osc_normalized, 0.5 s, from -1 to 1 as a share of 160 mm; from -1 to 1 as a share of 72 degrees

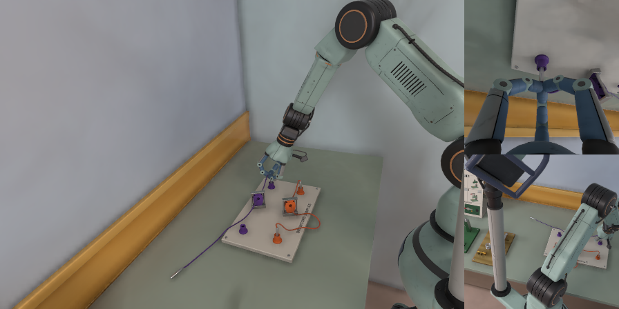R 542 59 863, 29 28 -91, -31 93 19, 0, tips 0 -5 132, 7 5 132, -5 4 132. Base. Camera -137 689 1460, 72 -51 -47, -62 -78 -10

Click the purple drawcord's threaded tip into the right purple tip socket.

[0.008, -0.009, 0.056, 0.000, 0.000, 0.000, 0.73, 0.000, -0.167, 0.068, 0.170, 0.103, 0.106, -0.174, 0.102, 0.105, 0.000, 0.000, 0.000]
